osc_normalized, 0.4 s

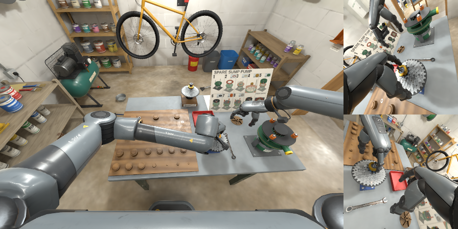R 504 -358 207, 0 -1 -100, 61 80 -1, 50, tips 16 1 124, 28 91 125, 6 44 75, -13 40 66. L 432 -211 161, 0 0 -100, -69 73 0, 54, tips 17 -1 123, 28 -99 124, 6 -44 75, -13 -41 67. Base. Head 0 50. Camera 127 -2 707, 64 0 -77, 0 -100 0

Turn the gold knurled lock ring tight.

[0.000, 0.000, 0.000, 0.000, 0.000, 0.000, -0.04, 0.000, 0.000, 0.000, 0.000, 0.000, 0.000, 0.000, 0.000, 0.000, 0.000, 0.000, 0.000, -0.138, -0.021, -0.002, 0.000, 0.000, 0.000, -0.01, 0.000, 0.000, 0.000, 0.000, 0.035, 0.003, 0.000, 0.000, 0.000, 0.000, 0.000, 0.000, 0.001, 0.000, 0.001, 0.000, 0.000]
